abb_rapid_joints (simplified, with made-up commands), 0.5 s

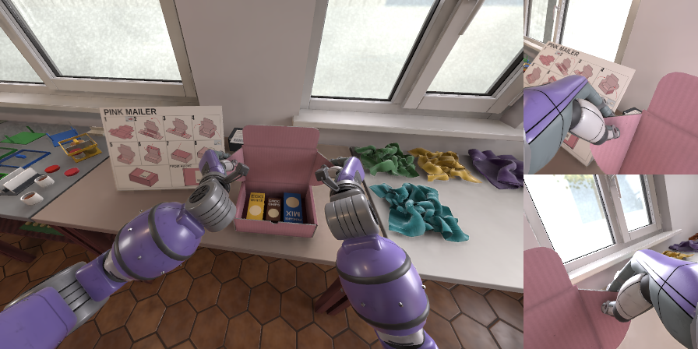R joints 38 13 -22 125 -28 -69 93, 571 -140 985, 78 32 -53, 53 -80 29, 0, tips 15 39 124, 20 53 125, 4 53 125, -13 54 122. L joints 54 33 -46 126 -24 -84 119, 567 136 985, 79 -30 -54, -51 -81 -29, 0, tips 15 -40 124, 20 -54 125, 5 -54 125, -13 -55 122. Torso joints 420. Base. Head 6 43. Camera 173 8 1306, 73 7 -68, 10 -100 0
T_ROB_R: MoveAbsJ [38.0,13.3,-22.2,125.3,-28.1,-69.0,92.7], v10, fine, tool0;
T_ROB_R: g_MoveTo 0.0;
T_ROB_R: Set_thumb [14.8,38.9,123.8];
T_ROB_R: Set_index [20.0,52.7,124.7];
T_ROB_R: Set_middle [4.3,52.9,125.2];
T_ROB_R: Set_ring [-12.9,54.4,122.0];
T_ROB_L: MoveAbsJ [54.0,33.5,-45.8,125.6,-24.3,-84.3,118.5], v10, fine, tool0;
T_ROB_L: g_MoveTo 0.0;
T_ROB_L: Set_thumb [14.8,-40.1,124.5];
T_ROB_L: Set_index [19.8,-53.7,125.4];
T_ROB_L: Set_middle [4.7,-54.0,124.8];
T_ROB_L: Set_ring [-12.8,-54.6,121.7];
Set_torso [419.6];
Set_base [0.0,0.0,0.0];
Set_head [5.7,42.9];

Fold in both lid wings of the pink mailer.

T_ROB_R: MoveAbsJ [43.5,9.3,-31.0,124.0,-37.0,-88.3,111.7], v80, fine, tool0;
T_ROB_R: Set_thumb [15.9,56.9,116.8];
T_ROB_R: Set_index [20.0,42.8,120.7];
T_ROB_R: Set_middle [3.9,47.9,122.0];
T_ROB_R: Set_ring [-11.8,49.5,120.2];
T_ROB_L: MoveAbsJ [53.7,20.4,-44.1,123.7,-30.0,-99.7,126.0], v150, fine, tool0;
T_ROB_L: Set_thumb [17.3,-60.2,116.3];
T_ROB_L: Set_index [20.3,-42.2,120.5];
T_ROB_L: Set_middle [4.8,-49.3,122.5];
T_ROB_L: Set_ring [-11.7,-50.8,120.7];
Set_head [5.6,42.9];
